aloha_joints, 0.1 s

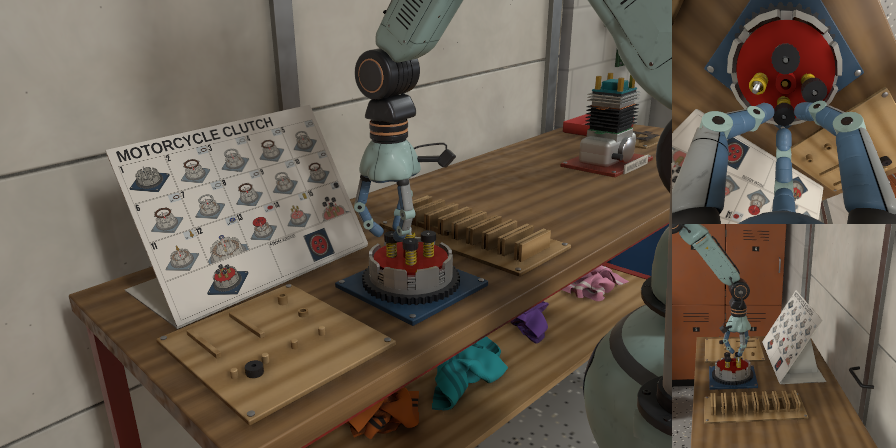R joints -3 26 111 -1 37 -102, 453 24 949, 0 0 -100, -27 96 0, 26, tips 0 -21 147, 19 11 147, -18 10 147. Torso joints 306. Base. Camera -214 694 1334, 72 -59 -37, -65 -75 -6
[-0.053, 0.453, 1.942, -0.011, 0.645, -1.779, 0.18, 0.000, -0.021, 0.147, 0.019, 0.011, 0.147, -0.018, 0.010, 0.147, 0.306, 0.000, 0.000, 0.000]

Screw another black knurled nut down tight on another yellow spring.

[-0.058, 0.458, 1.942, -0.029, 0.643, -2.273, 0.19, 0.000, -0.022, 0.146, 0.018, 0.011, 0.146, -0.018, 0.010, 0.146, 0.306, 0.000, 0.000, 0.000]
